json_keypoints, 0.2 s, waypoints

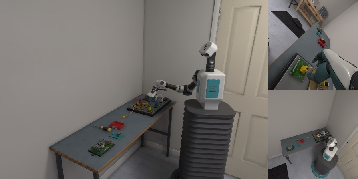R 456 -335 116, 20 -4 -98, 45 89 6, 23, tips 15 20 124, 15 73 125, 6 43 77, -10 41 63, -22 40 57. Base. Camera 470 1568 888, 8 -95 -31, -100 -8 1
{"arm": {"points": [431.6, -330.6, 233.0, 446.3, -353.9, 114.3, 465.7, -316.0, 116.9], "thumb": [15.0, 20.5, 124.4], "index": [15.2, 72.9, 124.9], "middle": [6.0, 43.5, 76.5], "ring": [-10.3, 41.5, 63.0], "little": [-21.9, 40.0, 57.3]}, "base": [0.0, 0.0, 0.000]}

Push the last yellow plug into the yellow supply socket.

{"arm": {"points": [432.3, -330.1, 258.4, 447.2, -352.6, 139.7, 466.1, -315.7, 142.3], "thumb": [15.2, 20.6, 124.3], "index": [14.7, 71.4, 125.4], "middle": [6.4, 43.5, 75.2], "ring": [-10.3, 41.5, 64.4], "little": [-21.9, 40.0, 58.7]}, "base": [0.1, 0.0, 0.000]}
